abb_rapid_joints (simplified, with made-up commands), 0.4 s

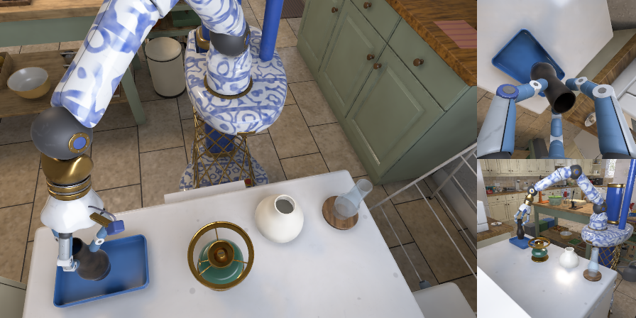R joints 31 34 -7 84 10 36 23, 583 -353 179, 38 -22 -90, 35 -87 36, 34, tips 0 -24 146, 21 12 146, -23 13 146. Torso joints 560. Base. Camera 767 -110 729, -54 13 -83, 15 99 6
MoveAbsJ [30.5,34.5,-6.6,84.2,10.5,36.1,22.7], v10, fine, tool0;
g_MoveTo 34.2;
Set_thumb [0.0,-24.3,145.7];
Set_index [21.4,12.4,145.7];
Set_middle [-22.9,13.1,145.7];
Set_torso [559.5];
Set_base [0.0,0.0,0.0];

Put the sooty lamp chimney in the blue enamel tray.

MoveAbsJ [30.9,38.9,-6.3,81.5,10.8,36.9,22.6], v100, fine, tool0;
g_MoveTo 19.2;
Set_thumb [0.0,-22.2,145.1];
Set_index [15.4,11.4,143.4];
Set_middle [-14.6,9.7,142.8];
